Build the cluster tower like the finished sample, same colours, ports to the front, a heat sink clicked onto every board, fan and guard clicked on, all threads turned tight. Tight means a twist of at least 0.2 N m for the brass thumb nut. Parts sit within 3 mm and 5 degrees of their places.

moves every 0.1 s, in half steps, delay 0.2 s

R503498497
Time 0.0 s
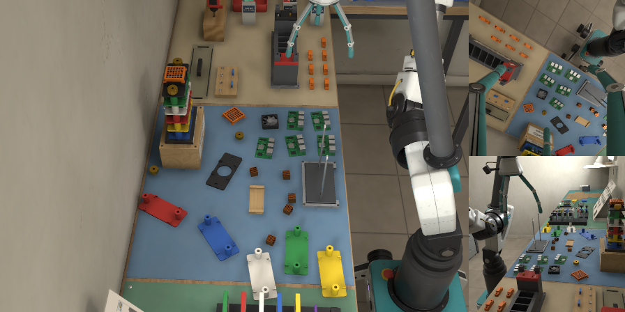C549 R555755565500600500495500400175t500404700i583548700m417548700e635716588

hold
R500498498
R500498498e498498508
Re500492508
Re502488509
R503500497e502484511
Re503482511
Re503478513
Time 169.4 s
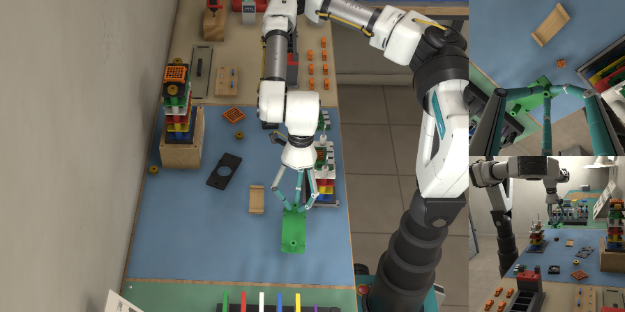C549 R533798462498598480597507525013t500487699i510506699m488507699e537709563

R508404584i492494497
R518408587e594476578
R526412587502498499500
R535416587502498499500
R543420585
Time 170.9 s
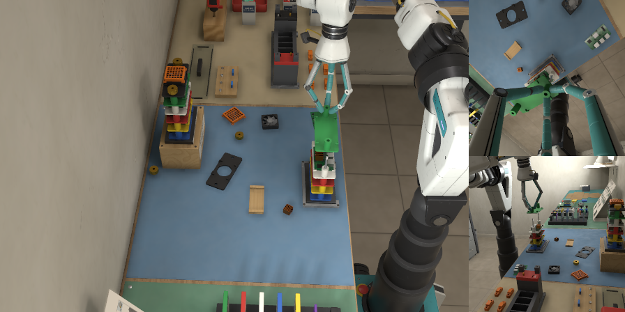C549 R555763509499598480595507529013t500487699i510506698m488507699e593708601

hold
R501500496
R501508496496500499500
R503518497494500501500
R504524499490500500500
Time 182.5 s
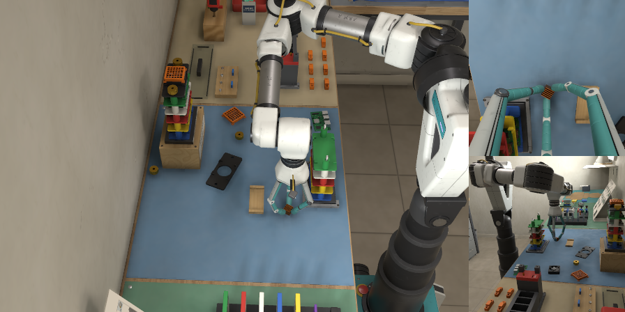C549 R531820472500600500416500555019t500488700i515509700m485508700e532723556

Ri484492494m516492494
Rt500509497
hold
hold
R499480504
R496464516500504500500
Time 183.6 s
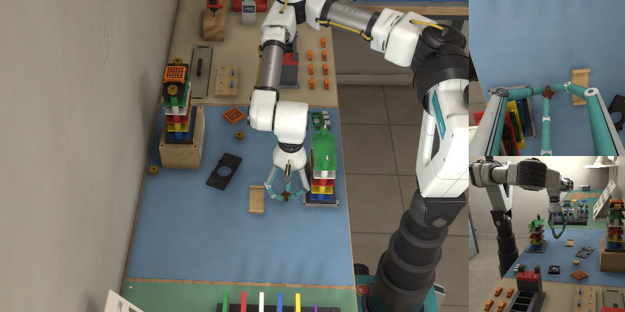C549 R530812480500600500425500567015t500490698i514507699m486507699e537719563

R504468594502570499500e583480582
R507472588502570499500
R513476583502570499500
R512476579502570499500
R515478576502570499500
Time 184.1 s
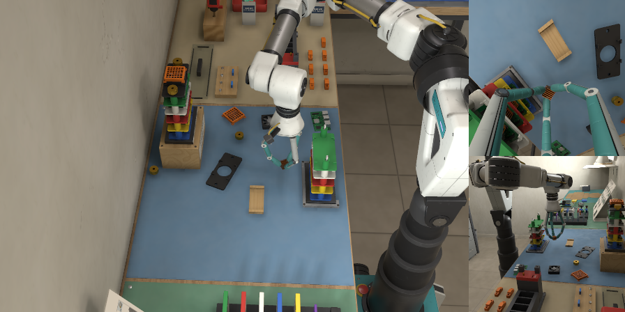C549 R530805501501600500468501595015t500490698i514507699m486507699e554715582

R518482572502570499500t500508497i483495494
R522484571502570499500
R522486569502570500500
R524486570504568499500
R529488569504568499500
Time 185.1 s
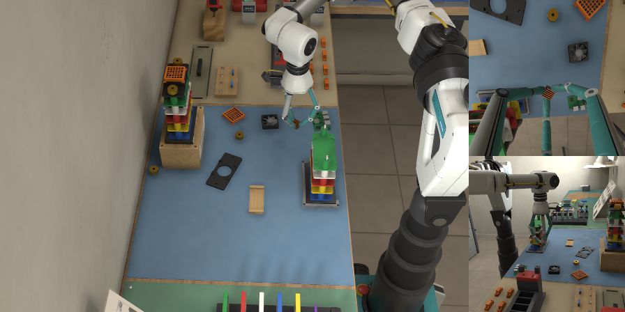C549 R539799531503600500561498579015t500490698i514508699m486507699e591717601

R555516577504570499500
R557526578502568499500
R557546569502568499500
R554562558502562499500e602516494
R540566538504546499500
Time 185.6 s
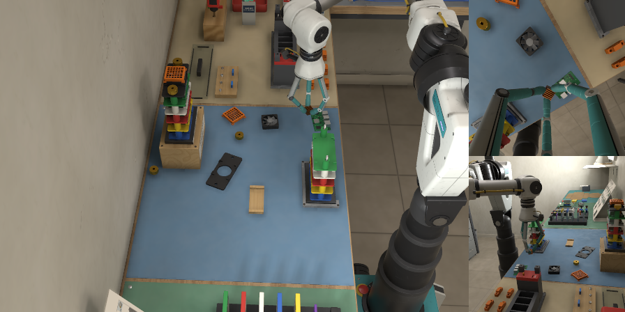C549 R551803550503600500594497534015t500491698i514508699m486508699e615720604

R524556520502528500500
R511534505
R504516501
Rt500506498m517495494
hold
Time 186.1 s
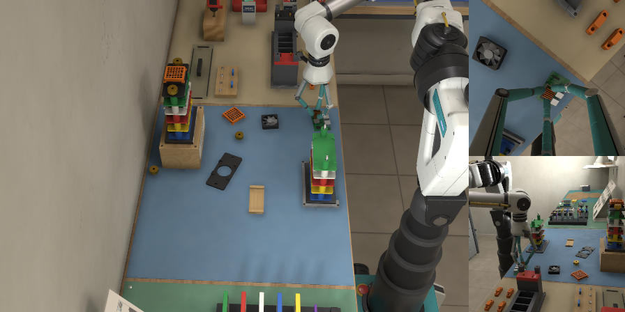C549 R557815556504600500600496507015t500491698i514508699m486508699e627723603

hold
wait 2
R503508497
R503518495500500498500
R503522495t500505499
R501518496
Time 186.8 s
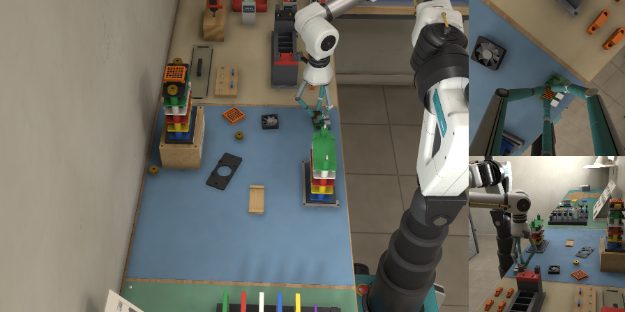C549 R557816556504600500600496507015t500491698i514508699m486508699e627722603

hold
Ri482495494m518495494
hold
hold
Rt500502499i491497497m509498497
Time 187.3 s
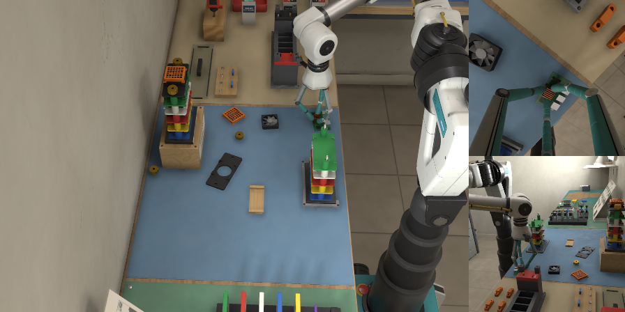C549 R557819556505600500600495507015t500490699i514508699m486508699e625722604

Rt500499500i500499500m500500501
Ri501500500m499500500
Rt500499500i501501500m499501500
Rt500498500i501501500m499501499
Rt500497500i502502500m498501500
Rt500492500i504503500m496502500
Ri503502500m497502500
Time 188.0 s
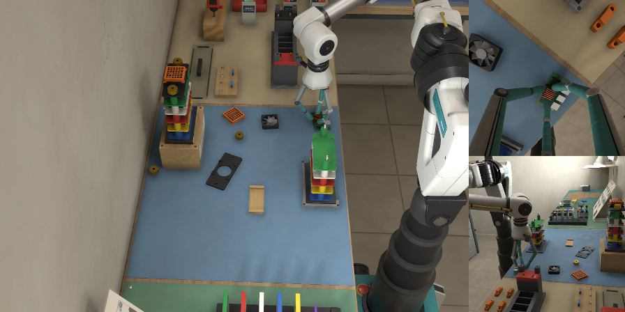C549 R557819556505600500600495507020t500488699i516509699m484509699e625722604

Rt500495500i501500500m499501500
Ri499499500m501500500
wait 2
R505490497501500502500t500500501
R509482498501500506500
R511474498500500508500
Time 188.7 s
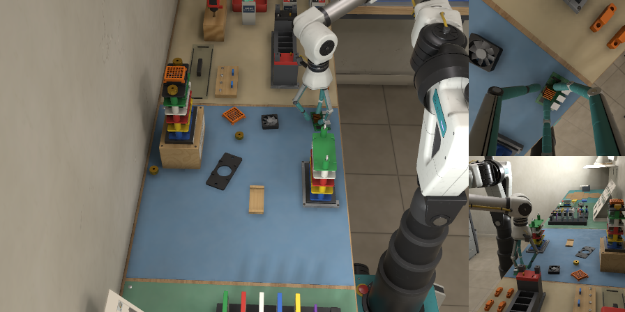C549 R557819556505600500600495507029t500480699i519510699m482511699e625722604

R513474499500500508500
R508480500
hold
hold
hold
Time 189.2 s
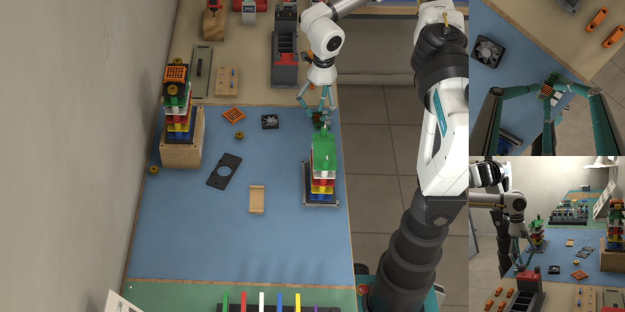C549 R559815556500600501600500507029t500480700i519510699m482511699e631723603

Rt500503500i498499501m501499501
Rt500506500i496498501m503498501
Rt500506500i496498500m504498500
Rt500506500i494497500m505497500
Rt500506500i495497500m505497500
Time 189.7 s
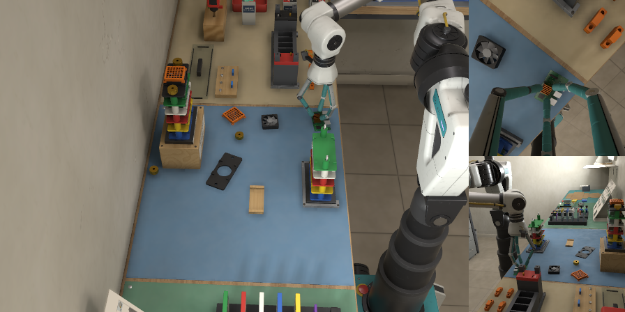C549 R559815556500600501600500507022t500484700i516509700m484509700e631723603

Rt500506500i495497500m505497500
Rt500506500i495497500m505497500
Rt500506500i495497500m505497500
Ri495497500m505497500
Ri495497500m505497500
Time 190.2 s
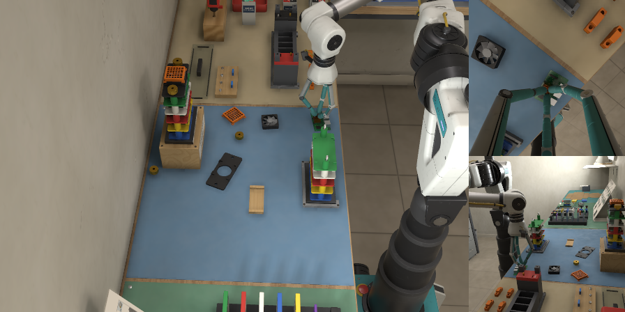C549 R559815556500600501600500507003t500494700i508504700m492505700e631723603

Rt500504498i496497498m504498498
R500506498t500507498i492495497m507496497
R500514498t500507498
R502520499t500506498i493495497
R503524497i493495497
R503532497t500511495i486491494m513492494
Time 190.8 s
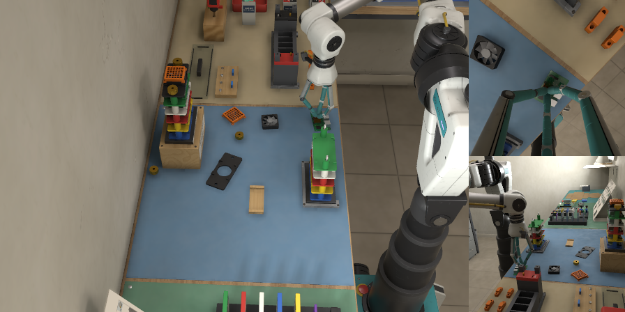C549 R559815557500600501600500507000t500496700i505504700m495504700e631723603

R502538499t500517493i479487490m520487490
Rt500518493i477486490m521486490
R504536499t500517494
hold
hold
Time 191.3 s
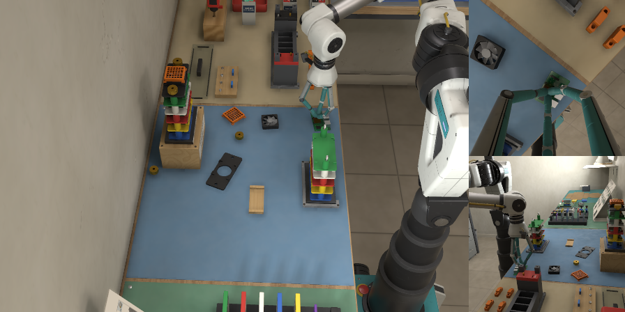C549 R558816556499600501600501507000t500498698i504504698m496505698e630722603

R511522498
R519508498e524508495
R525496500
R529486499
R523484499
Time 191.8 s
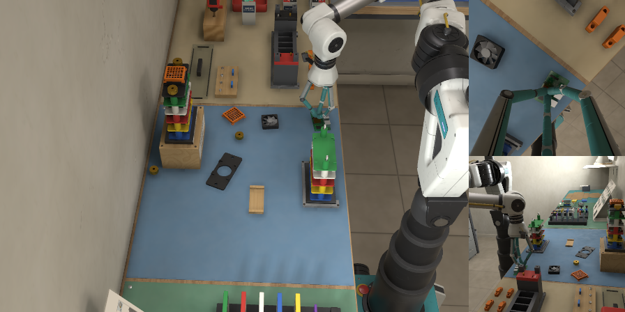C549 R559816556499600501600501507000t500496699i504503699m496503699e632723603

Rt500517493i479487490m520488491
Rt500503496i492494494m508495495
R501496496t500478500i516508499m484508500
Rt500462501i532518501m468518501
Rt500465502i532519502m468518502
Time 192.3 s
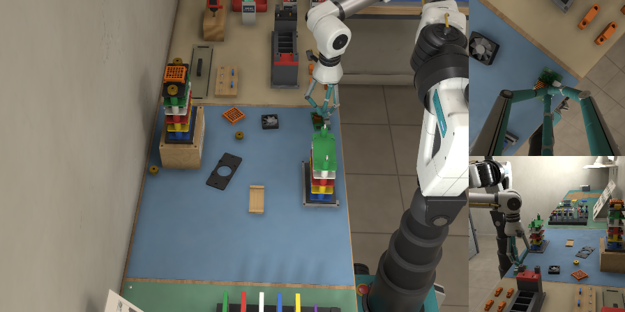C549 R562814557500600501600500507000t500495698i505503698m495503698e636723602

Rt500482500
hold
hold
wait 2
R500508498
R500520498
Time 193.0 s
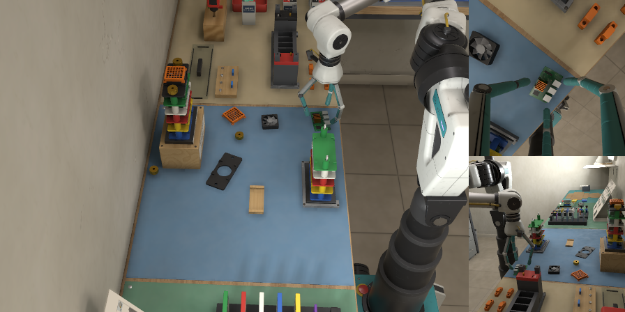C549 R563814557500600501600500507076t500456700i538522700m462522700e636723602

R500528498498500500500
R501526496t500503500i498498500m503499500
R501518496t500508500i493496500m508496500
R501510496t500512500i490494500m511494500
Rt500503499i496498499m504498499
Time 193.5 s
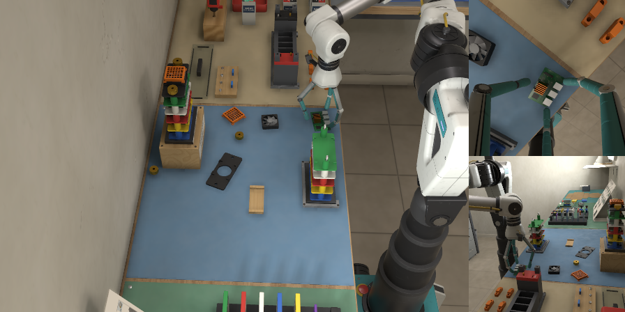C549 R562819557500600500600500507072t500458700i537521700m463521700e635723602

Rt500504499i492496498m508496498
Rt500505498i488494497m512494497
hold
hold
Rt500502500
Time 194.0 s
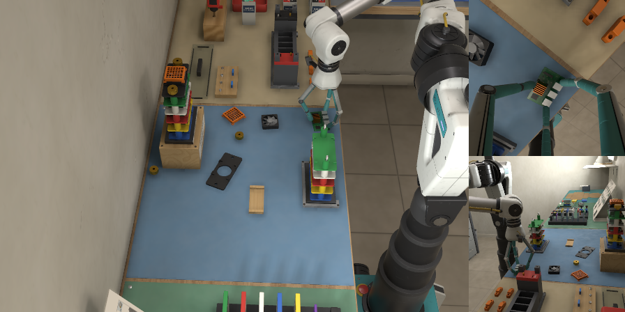C549 R562820556500600500600500507057t500469698i533517699m468517699e634723602

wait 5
Rm512496498
hold
R500492498i488496498
R502472499
R501446496
R501412488500502500500e526504496
R499386479e517506498
R498372467500504500500i488497498e496508499
R497370454500504500500
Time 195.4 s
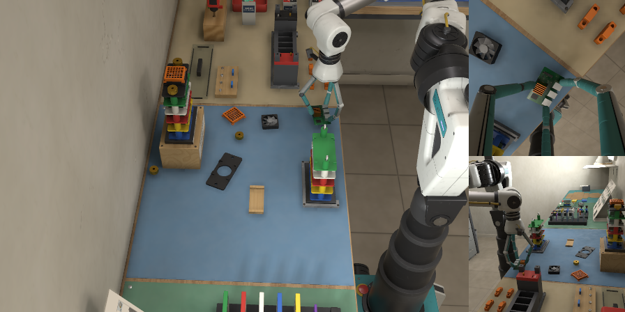C549 R562810556500600500600500507057t500468698i533517699m468516699e636723602

R496374439500506500500
R495380427500506500500
R494388414500506498500
R492398405500506498500
R490408395500508498500m512497498
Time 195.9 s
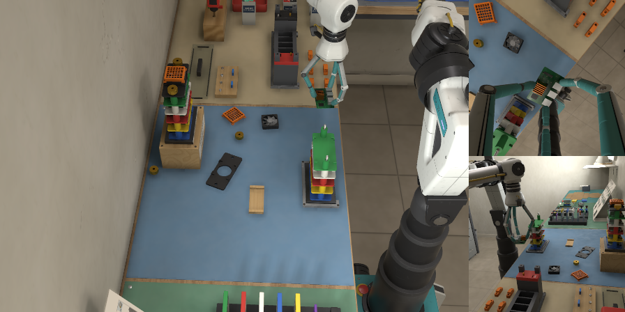C549 R561784545499600500600501503057t500468698i533517699m468516699e629722603

R490416387
R492426379498506500500
R491438374498506500500e350434456
R490454370498508500500e352432442
R490470372e360434431
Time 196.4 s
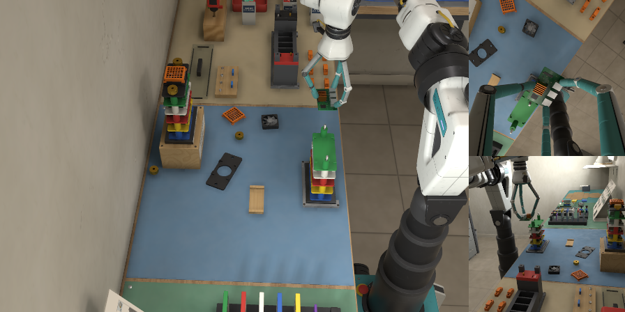C549 R558765522500600500600500498057t500468698i533517699m468517699e597711602

R491492383e378450427
R495514400498504500500e402472435
R497544427e431498453
R499564454e459518474
R501570478
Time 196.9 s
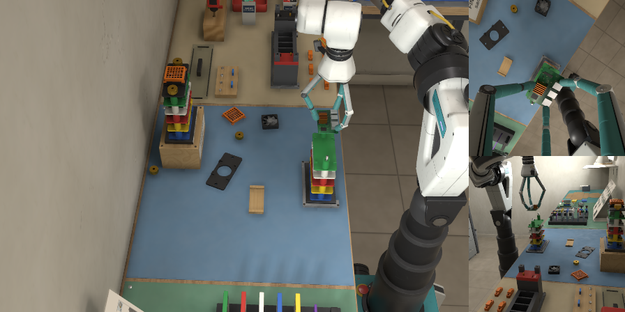C549 R556762500500600500600500495057t500468698i533517699m468517699e565697586

R502558492
R503534497
hold
R503502497
hold
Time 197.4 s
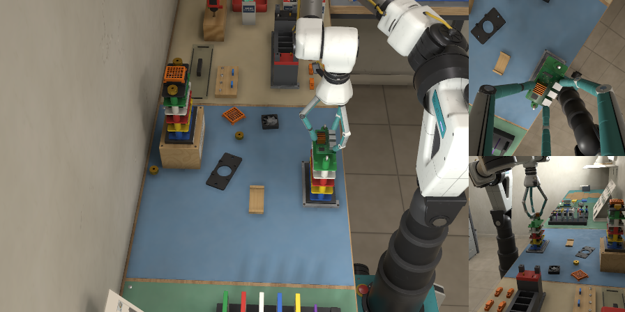C549 R555774494500600499600500494057t500468698i533517699m468517699e557701582

hold
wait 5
R502512499502500500500
R502526499
R502538499i488498498
R503538497
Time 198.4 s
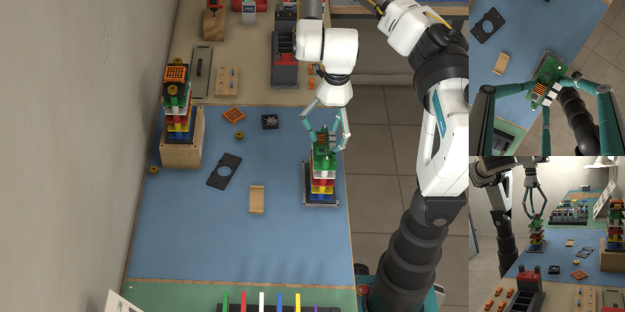C549 R555775494500600499600500494057t500468698i533517699m468517699e557701582

R503532497
R503522497i488497498m513498498
R503512497
hold
Rm512497498
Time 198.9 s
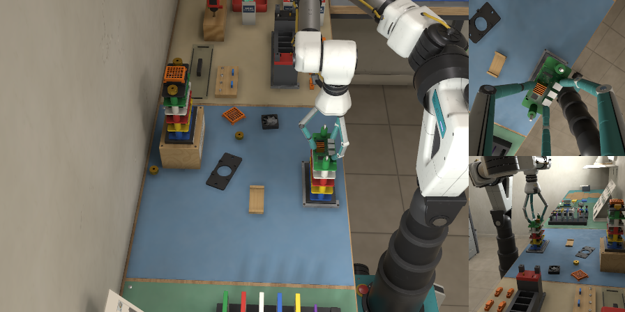C549 R556783494500600500600500494057t500469698i533517699m468517699e556705582

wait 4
Ri491498499m509498499
Rt500501500i497499500m503499500
Rt500499500i501500500m499500500
Rt500498500i501501500m499501500
Rt500498500i501501500m499501500
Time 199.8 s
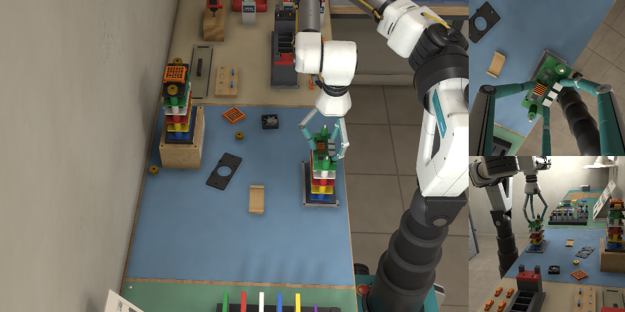C549 R556783494500600500600500494057t500469698i533517699m467517699e555705582

Rt500497500i502502500m498502500
Rt500493500i504503500m496503500
Rt500492501i503503500
Rm497503500
Rt500497501i502503501m497503501
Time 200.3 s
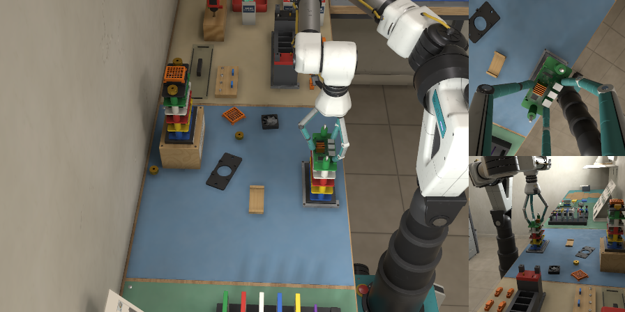C549 R556784494500600500600500494065t500463698i536519699m465519699e555705582

Rm496504501
Ri502503501
Ri503503501
Rm495504501
Ri503503501
Ri504504501m494505501
R503496497
R503478497i504504500
R502456499t500498500i506505500m492505500
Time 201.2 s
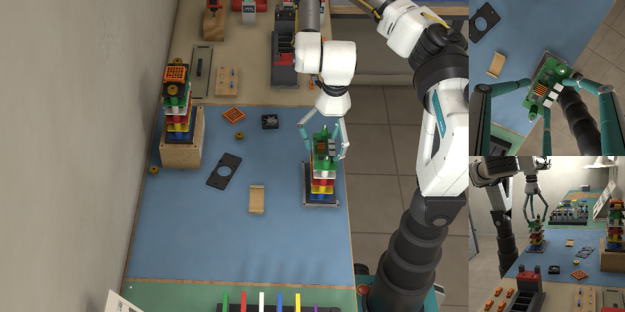C549 R555783494500600500600500494071t500457700i536521700m464521699e555705582

R494424501500506500500t500497500i502501500m499500500e526464512
R478406505500514500500t500498500i499498500m502498500
R442426517500534500500m504497500
R411464528500552500500
R390506537500570498500
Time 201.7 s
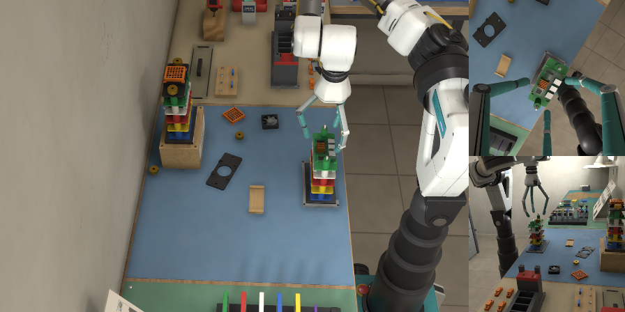C549 R553771495500600500599500489080t500455700i541524700m459524700e558700582

R386530536500578500500
R395544534502582500500e508520510
R406548531501582502500
R413552528501582502500
R418554525501582502500
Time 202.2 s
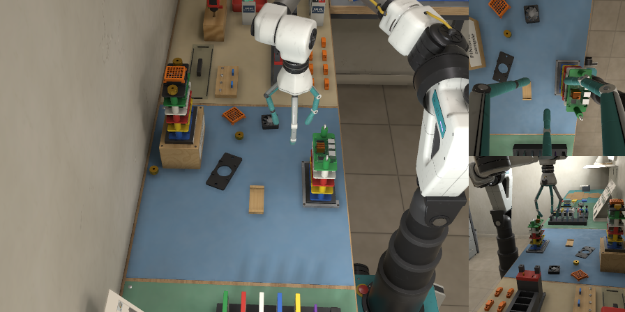C549 R531774503501600499581499441078t500455700i540523700m460523700e561702585

R422556524502582500500
R425556523502582500500
R425560523501582502500e490520498
R424566525500582502500e487520493
R422576524500580502500e482526489
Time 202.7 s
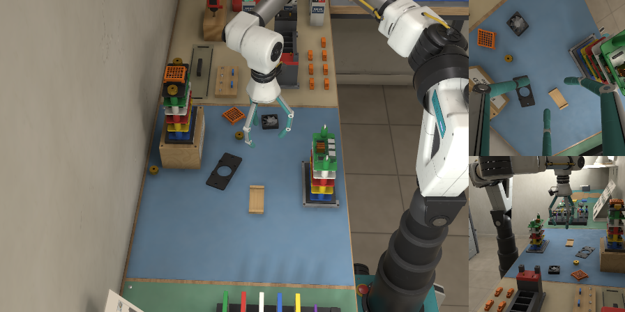C549 R513786509501600500532499405078t500455700i540523700m460523700e559707584

R422586524500580502500
R426596523501576502500
R438600520501568502500
R458588512501550502500
R476568506500530502500
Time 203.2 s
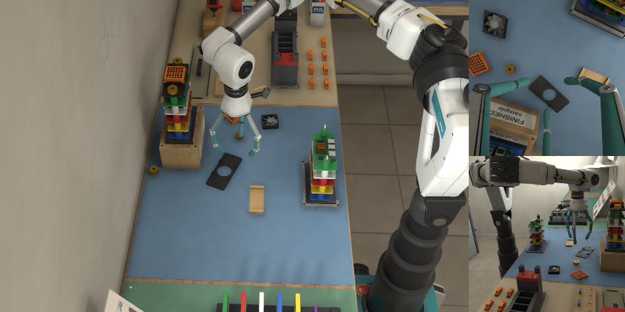C549 R497804514501600499474500403078t500455700i540523700m460523700e553713581

R491538502500514502500
R498516500
hold
hold
hold
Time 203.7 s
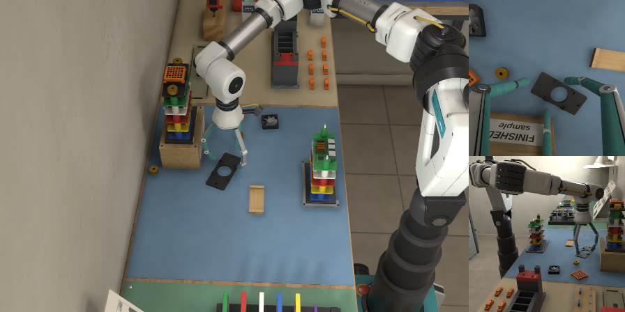C549 R492815516500600499457500410078t500455700i540523700m460523700e551719579

R502510499
R503520497
R503530497502500500500
R503528497
R503520497
hold
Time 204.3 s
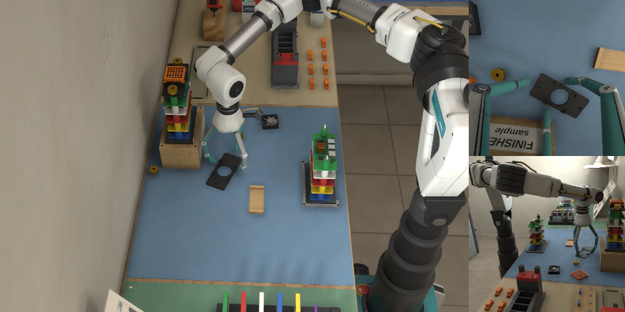C549 R492819516500600500457500410078t500455700i540523700m460523700e550720578

hold
Rt500503500i497499500m503498500
Rt500508500i493496500m508496500
Rt500512500i489494500m511494500
Rt500505500i489494500m511494500
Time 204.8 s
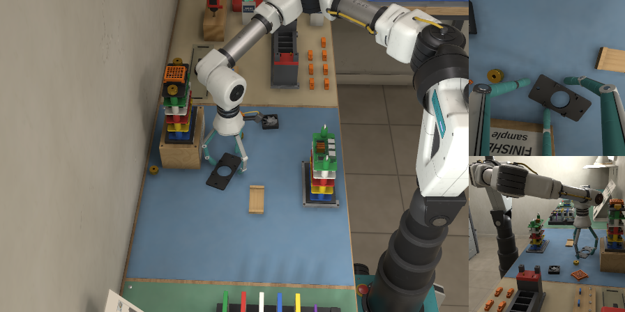C549 R492821516500600500457500410076t500457700i540522700m461522700e550721578

Rt500505500i495498500m505497500
Rt500504499i495498499m505498499
Rt500508498i490495497m510495497
hold
Ri491495498
Rt500505500
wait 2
R505478497
R505454497500494500500
R512428495500474500500e512464511
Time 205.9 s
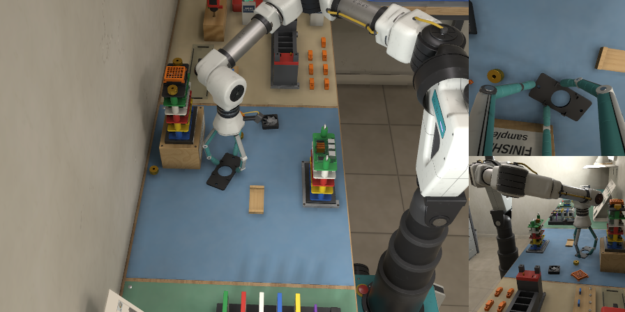C549 R492821516500600500457500410059t500467699i532518699m468518699e550721578

R519414490500452500500t500507498i489495498m510494498e514460512
R526410486500434500500t500508498i488494498m512493498
R531414483500428498500t500509498i486493498m513493498
R535422482500426498500t500510498i485492497m515492497
R538428480500426498500
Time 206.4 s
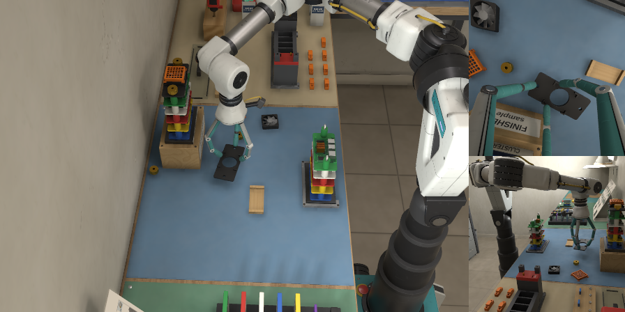C549 R494808515499600500478500403054t500469699i530517699m469517699e552715580

R540432481500426500500
R542438481502426500500
R542442479500426500500
R540446479500426500500e511478505
R540450479500428498500
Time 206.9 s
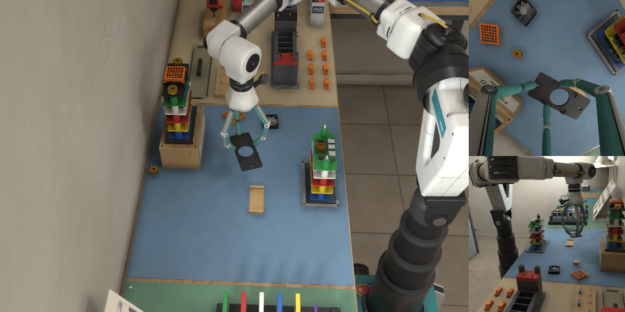C549 R502793511500600500532500405054t500469699i530517699m469517699e555710582

R540452481500428500500
R540454479500426500500
R540456481500426500500
R542458479500426498500
R542460479500428498500
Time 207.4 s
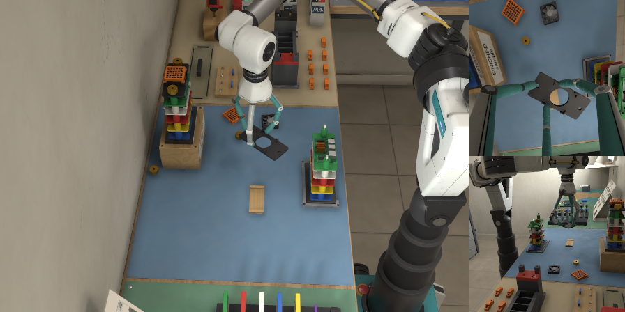C549 R510783507499600500576501435054t500469699i530517699m469517699e556705583

R542460479500428500500e509488504
R542462479500426500500e509486504
R543462477500426500500e506488501
R544464478500426500500e506490501
R545464476500426500500
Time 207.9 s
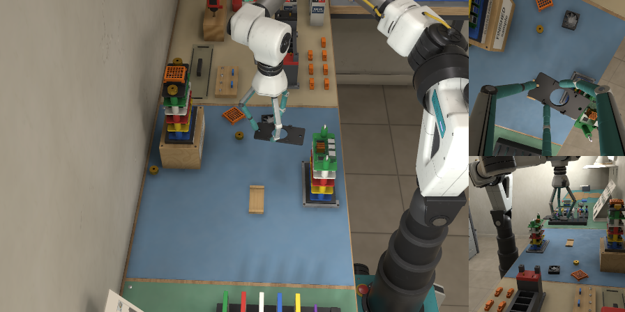C549 R518775504500600500598500479054t500469699i530517699m469517699e557703583

R547464476500426500500
R549466475500426498500
R551466475500428498500
R554468474500428500500
R558468473500428500500e499486494
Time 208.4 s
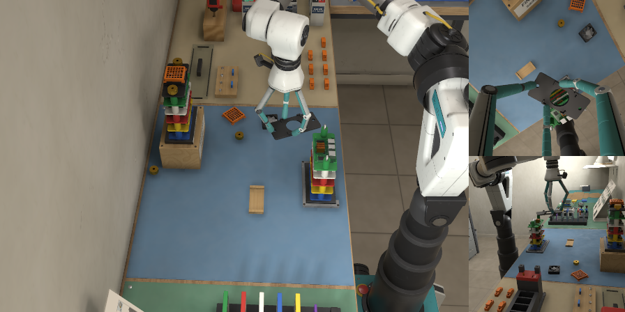C549 R528767499499600500592501539054t500469699i530517699m469517699e557700582

R563472470500426500500
R566474466500426500500
R571484464500426500500
R572496464500426500500
R570518465500428498500
